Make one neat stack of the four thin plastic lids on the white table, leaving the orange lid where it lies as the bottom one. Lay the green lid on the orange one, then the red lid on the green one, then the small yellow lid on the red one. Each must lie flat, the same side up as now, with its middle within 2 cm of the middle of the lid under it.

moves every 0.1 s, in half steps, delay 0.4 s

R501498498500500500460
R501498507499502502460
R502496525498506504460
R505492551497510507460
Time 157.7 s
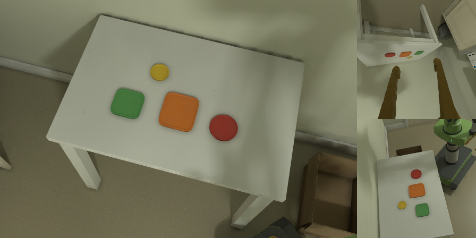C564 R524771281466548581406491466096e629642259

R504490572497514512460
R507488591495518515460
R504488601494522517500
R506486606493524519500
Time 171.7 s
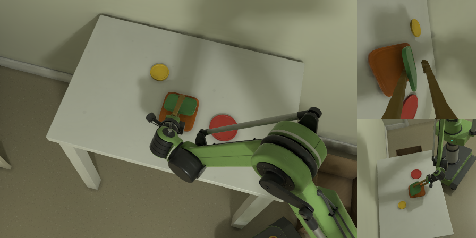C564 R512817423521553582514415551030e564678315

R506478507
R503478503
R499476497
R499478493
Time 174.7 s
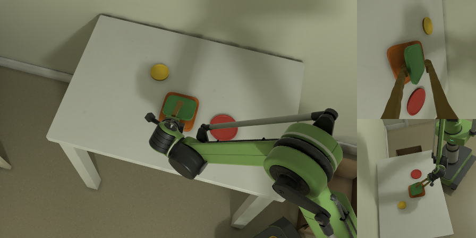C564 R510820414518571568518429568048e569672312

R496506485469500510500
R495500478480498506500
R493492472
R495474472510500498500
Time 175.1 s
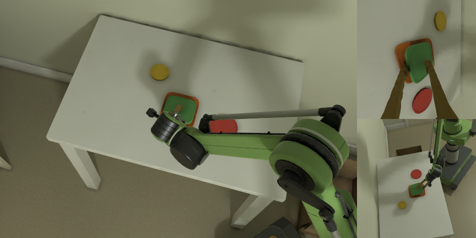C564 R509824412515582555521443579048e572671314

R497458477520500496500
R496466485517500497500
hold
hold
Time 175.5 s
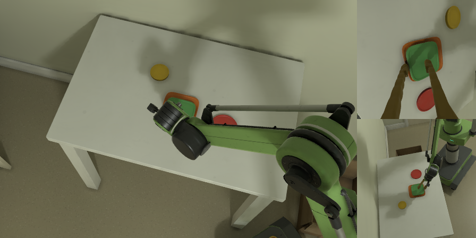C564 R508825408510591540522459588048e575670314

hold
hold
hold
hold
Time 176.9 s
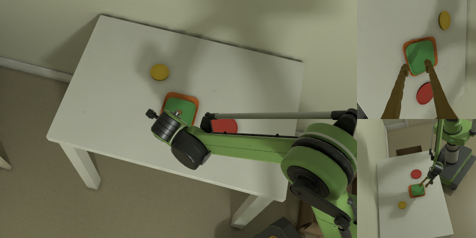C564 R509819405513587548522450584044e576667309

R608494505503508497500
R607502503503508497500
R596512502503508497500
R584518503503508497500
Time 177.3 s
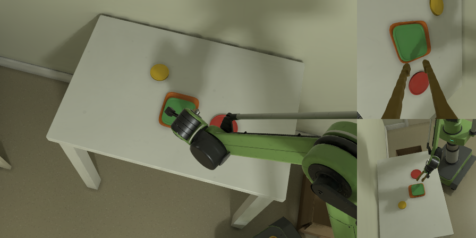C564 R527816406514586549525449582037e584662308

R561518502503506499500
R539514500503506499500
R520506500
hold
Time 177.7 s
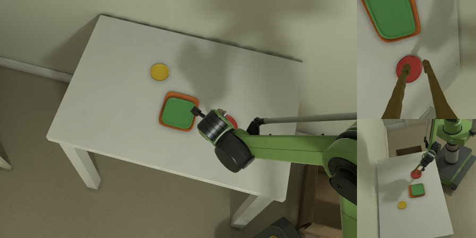C564 R548818407518585550529447580037e592658308

hold
hold
R497512501
R497526503
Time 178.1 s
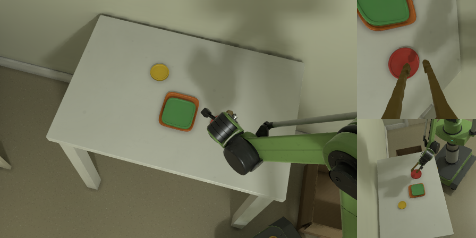C564 R555821407520584551531446578037e593659311

R496530505500498500500
R497524503
R492512490
R484506477
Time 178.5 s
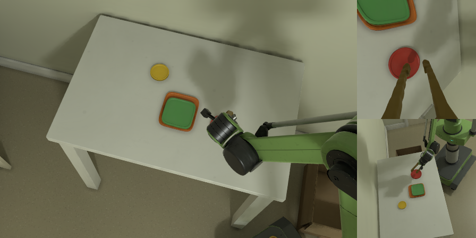C564 R555823408520584551531445578037e593660311

R473504459
R466506445
R457506432
R454506424
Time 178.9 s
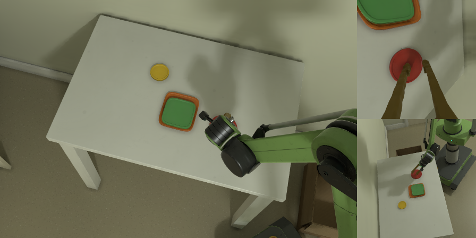C564 R554826407520584551530446578035e589663315

R451506420
R451506420
R451506420497500501500
R451506420
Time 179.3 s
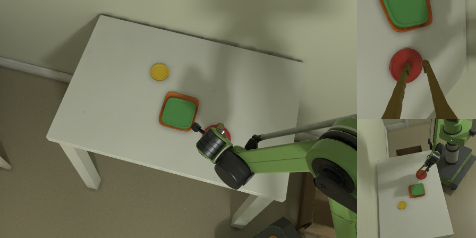C564 R546826395520584551530445578034e586662310

R456506427
R460506438
R472506452
R478506466
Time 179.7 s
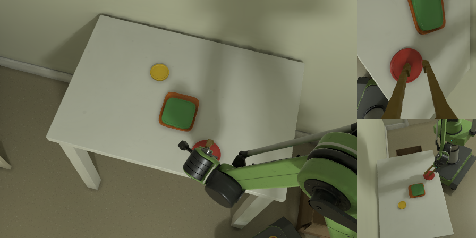C564 R536826379520584551530445578036e580661302

R490506482
hold
R499504497
hold
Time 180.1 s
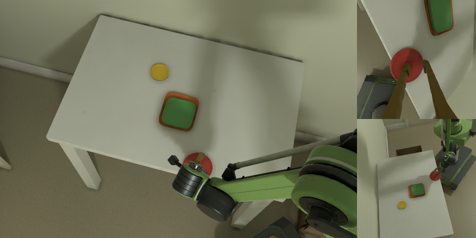C564 R529826367520584551530446578035e576661296

hold
R501494498500504500500
R500482496500508500505
R493474486505512498500
R485476471513514495500
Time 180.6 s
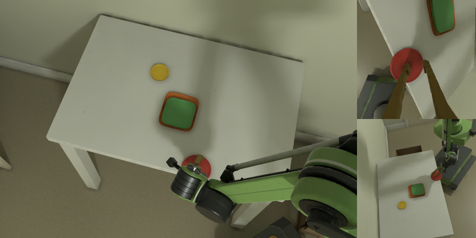C564 R528826366519584550530446579035e576661295

R475484460517514492500
R470492451518516490500
R470502451518516490500
R472514456516516490500
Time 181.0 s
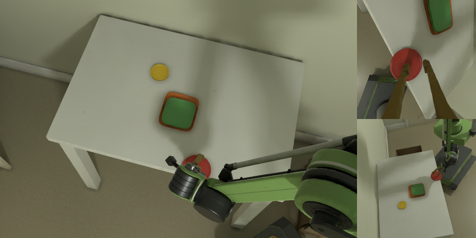C564 R527823365522584550534445576040e577660293

R482526467513514491500
R490536482512510492500
R501540498512506492500
R507536508510502492500
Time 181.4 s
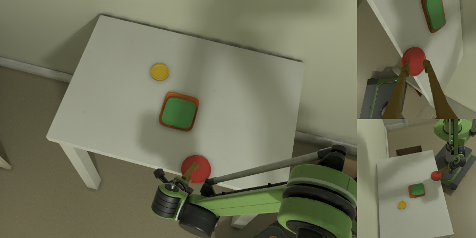C564 R521822355533575557538434565040e567664288

R511524514508500493500
R513512515507500494500
R510506511
hold
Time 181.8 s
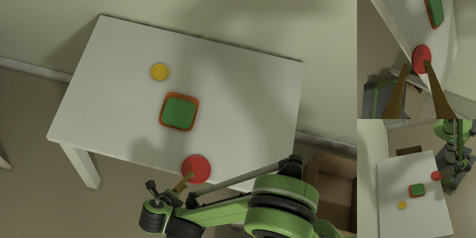C564 R519829351542567562538426555040e554674287

hold
R499498497500500500460
hold
R501498498
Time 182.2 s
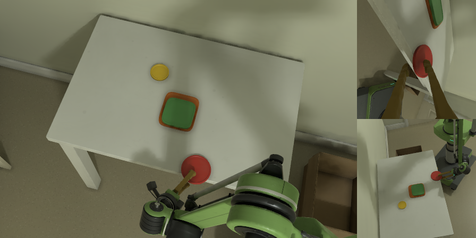C564 R521833354544562565535421551040e549679290

hold
hold
hold
hold
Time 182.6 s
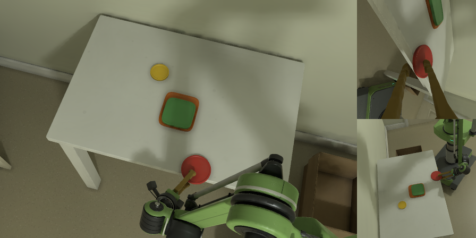C564 R521833354544562565535421551037e549679290

R501500498500500500500
hold
hold
hold
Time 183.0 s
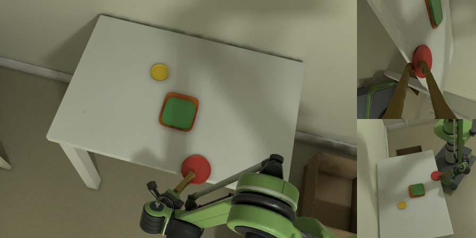C564 R521833354544562565535421551020e549679290

R501486498
R500468500
R508444510
R517428521
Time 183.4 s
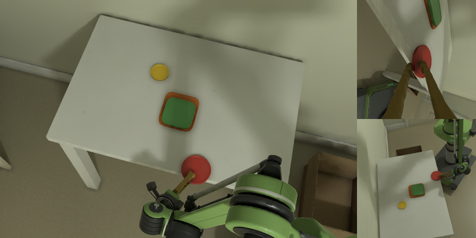C564 R521833354545560566534420550019e548680289

R528416535
R530414545
R519422555500496500500
R501434564503490499500
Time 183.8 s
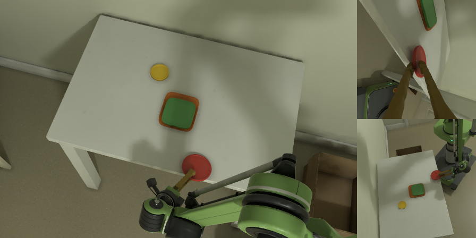C564 R522824356545561565534421550011e553675288

R481460579505484498500
R470486594507480499500
R464502602507478499500
R466504603508478497500
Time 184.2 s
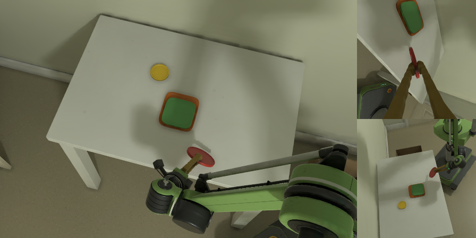C564 R526807366544561565534421551004e570663288

R466504603508478497500
R464504602507478499500
R468502593507478499500
R471502581507480499500
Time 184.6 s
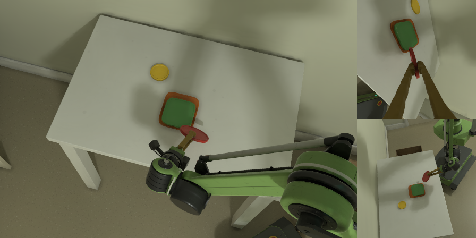C564 R520805387536559573526419553004e572663294

R479500561504486500500
R485500542504490500500
R492498518
R497498505
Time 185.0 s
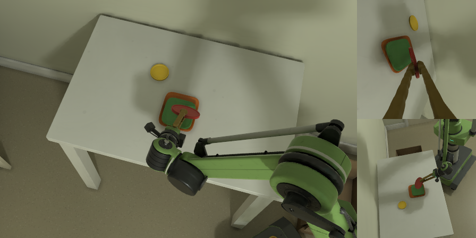C564 R513806407526555580517416552004e569668303

hold
hold
R501508498
R499518497
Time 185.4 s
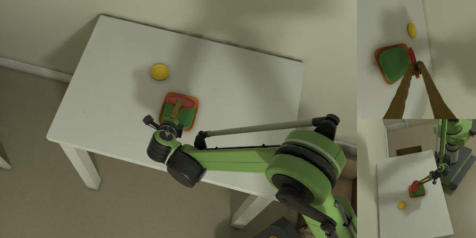C564 R510806415521553582513415551004e569670307

R496526494
R495528487
R496528480
R495526478
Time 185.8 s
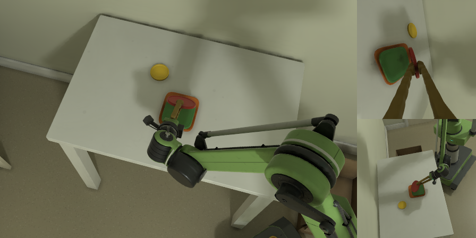C564 R510807415521553582513415551004e568671308

R495530478
R494530480495500502500
R496526485
R499520488
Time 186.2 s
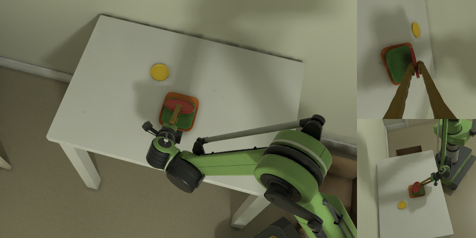C564 R509813412521551583513414550005e564675309

hold
R499506497
hold
hold
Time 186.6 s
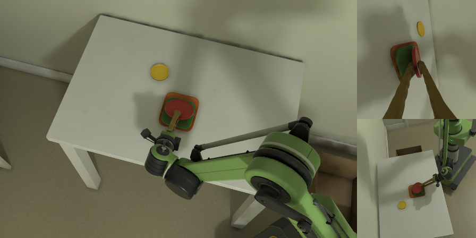C564 R508819409522551583513414549008e560678309

R501502498495500502538
hold
hold
hold
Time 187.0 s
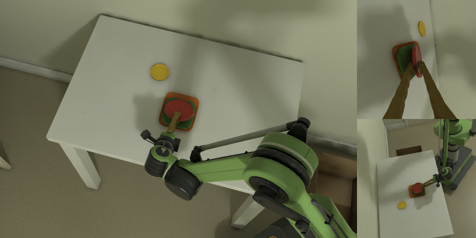C564 R508819409522551583513414549009e559679309

hold
hold
hold
hold
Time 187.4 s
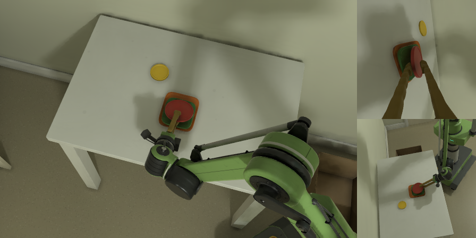C564 R508820409521553582513415551026e559678310

R500498500497500501500
R500500500485500504500
R502502501471500506500
R504502502463500509500
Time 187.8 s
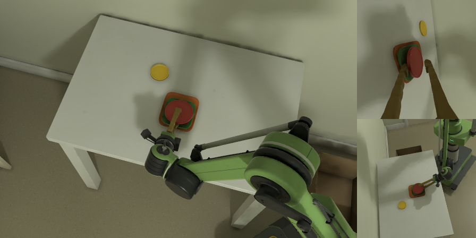C564 R508820409521553582514415551047e560678309

R500504500462500511500
R501506498462498511500
R500508496460498510500
R500508496460500510500
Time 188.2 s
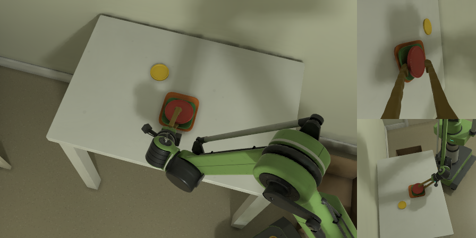C564 R508821409520565574516424563047e564675310

R499506493465500510500
R497500483477500507500
R494494475
R493474472509500500500
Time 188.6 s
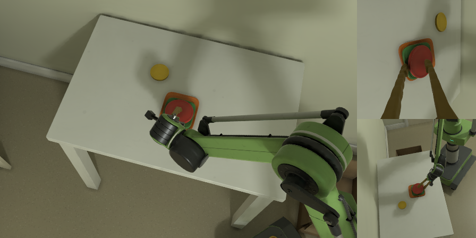C564 R508822409514584552521446582047e572670311

R497458479520500496500
R500466485515500496500
R498486495
hold
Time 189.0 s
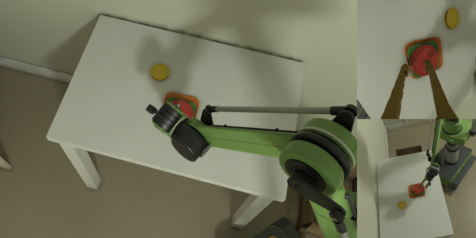C564 R507822405511591540523458588047e575668312

hold
R499492513500502504540
R494486528499504511540
R487480551499508517540
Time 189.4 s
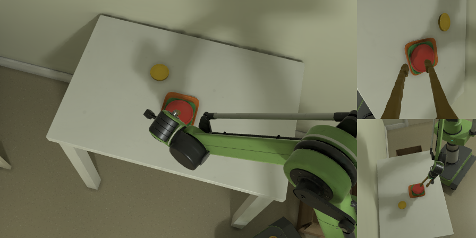C564 R507817403512587548522451584047e576666307

R482478569498512523540
R482484573498514528540
R483490569497514530534
R482496569498516532500
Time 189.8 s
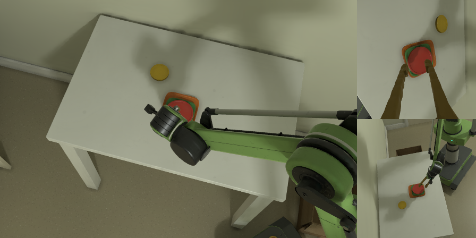C564 R506815407509588547526452584051e577665308

R481502570498518534500
R480506572498516534500
R480508577498516534500
R481508575498516534500
